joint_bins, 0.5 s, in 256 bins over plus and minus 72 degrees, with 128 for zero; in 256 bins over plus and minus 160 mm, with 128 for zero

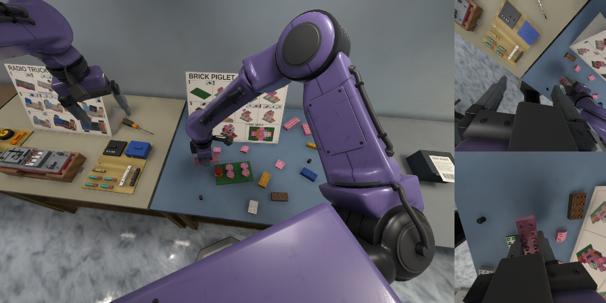R joints 122 6 32 101 -40 -45 -7, 471 -84 85, 1 0 -100, 97 -23 1, 31. L joints 148 -3 14 79 18 -82 38, 561 146 340, 0 0 -100, 0 -100 0, 94. Torso joints 773. Base. Camera 115 -27 695, 50 -21 -84, -38 -92 0

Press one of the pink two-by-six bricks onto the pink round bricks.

135 141 110 145 112 144 123 1 128 128 128 128 128 128 128 255 127 128 128 128
